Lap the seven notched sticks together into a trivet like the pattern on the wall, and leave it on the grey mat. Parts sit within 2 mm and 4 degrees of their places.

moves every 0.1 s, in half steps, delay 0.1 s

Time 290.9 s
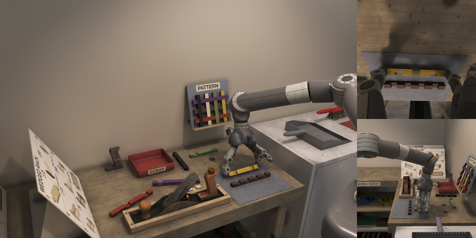C524 R570692552510598481591499542143t500415677i530625656m500582679r470626655e647594520

R497506503480498491500
R499506502485500493500
R501504503
R499502502499500497500
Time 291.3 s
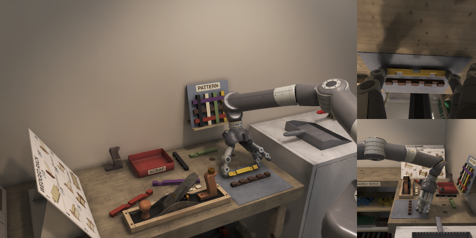C524 R569693552517593467590499543143t500415677i530625656m500582679r470626655e636599522

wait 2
Rt500522505m500463505
Rt500510503i500501499m500484504
Rt500499500i500501500m500501500
Rt500498500m500501500
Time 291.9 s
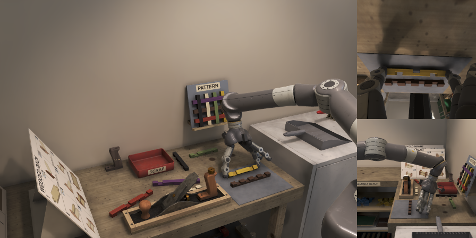C524 R569693553518593467590498543145t500415677i530625656m500583679r470626655e635600522

Rt500497500m500502500
Rt500497501i500501499m500503501
Rt500496500m500504500r500500501
Rt500497499i500501499r500499501
